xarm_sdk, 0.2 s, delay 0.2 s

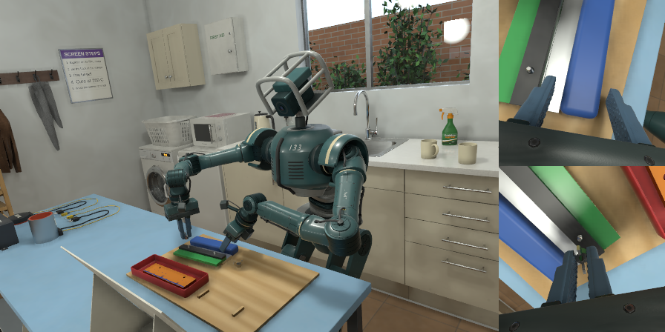R 489 -143 85, 0 -1 -100, 99 -15 0, 13. L 387 -25 49, 21 -59 -78, -94 -33 0, 59. Base. Camera 937 938 599, -55 -79 -25, -80 59 -11
right.set_servo_cartesian([488.9, -143.5, 84.9, 179.7, 0.4, 81.1])
right.set_gripper_position(99)
left.set_servo_cartesian([387.5, -25.1, 49.3, -180.0, -38.6, -70.7])
left.set_gripper_position(456)
base.move(0.0, 0.0, 0.0)

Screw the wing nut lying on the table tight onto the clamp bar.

right.set_servo_cartesian([489.3, -144.2, 84.5, 179.8, 0.3, 81.2])
right.set_gripper_position(51)
left.set_servo_cartesian([387.6, -28.6, 39.6, -180.1, -38.4, -70.8])
base.move(0.0, 0.1, 0.0)
